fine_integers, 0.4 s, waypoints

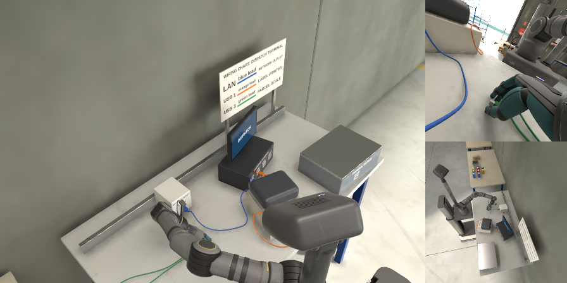R 457 -17 15, -5 -39 -92, -99 -11 10, 17, tips 13 25 104, 18 55 105, 3 55 105. Base. Camera -209 525 1219, 57 -52 -64, -70 -71 -4
45730,-1748,1465,20907,-18418,3262,1724,1275,2499,10423,1776,5458,10514,315,5507,10514,0,0,0

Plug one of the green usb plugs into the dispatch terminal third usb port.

45510,401,1435,20915,-18424,3273,1981,1251,2329,10461,1785,5586,10523,316,5577,10527,7,-1,0
